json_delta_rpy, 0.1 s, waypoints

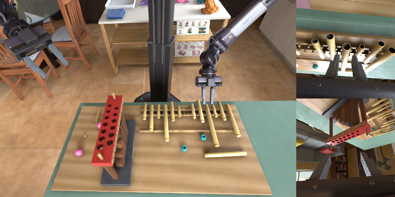R 583 -119 370, 20 74 -64, -97 26 0, 64. L 286 370 60, 60 22 -76, -34 94 0, 25. Base. Camera 831 310 662, -59 -28 -76, -37 93 -5

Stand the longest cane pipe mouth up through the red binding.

{"right": {"position": {"x": -0.2, "y": 0.1, "z": 0.1}, "rotation": {"roll": 0.1, "pitch": 0.1, "yaw": -0.1}}, "left": {"position": {"x": 0.0, "y": 0.3, "z": -20.8}, "rotation": {"roll": 0.2, "pitch": 0.1, "yaw": -0.3}}, "base": {"forward": 0.0, "left": -0.1, "turn_left": 0.0}}
